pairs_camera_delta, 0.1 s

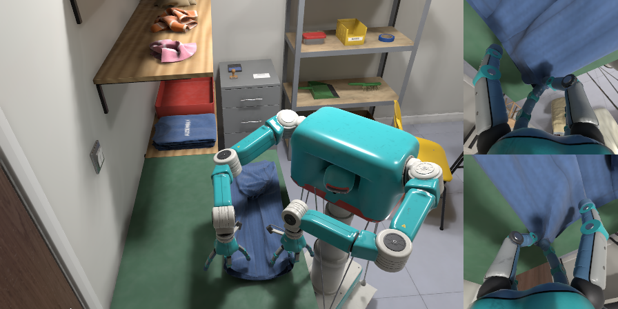R -14 380 1214, 5 85 52, 24 50 -83, 0, tips 0 -9 122, 75 0 122, 0 3 121, -78 0 121. L 211 368 1216, 4 85 53, -26 -50 82, 0, tips 0 12 120, 76 0 122, 0 0 118, -76 0 122. Base. Camera 1112, -4 -79 -61

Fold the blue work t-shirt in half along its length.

R: position x=-1 y=-4 z=-4 rotation rx=-0.6 ry=+0.0 rz=+0.0 thumb thumb_x=+0 thumb_y=+22 thumb_z=-16 index index_x=+0 index_y=+0 index_z=-1 middle middle_x=+0 middle_y=-29 middle_z=-26 ring ring_x=+0 ring_y=+0 ring_z=+0 | L: position x=+0 y=-4 z=-4 rotation rx=-0.5 ry=+0.0 rz=+0.0 thumb thumb_x=+0 thumb_y=-18 thumb_z=-12 index index_x=+0 index_y=+0 index_z=+0 middle middle_x=+0 middle_y=+22 middle_z=-20 ring ring_x=+1 ring_y=+0 ring_z=+1 | base forward=+0 left=+0 turn_left=+0.0
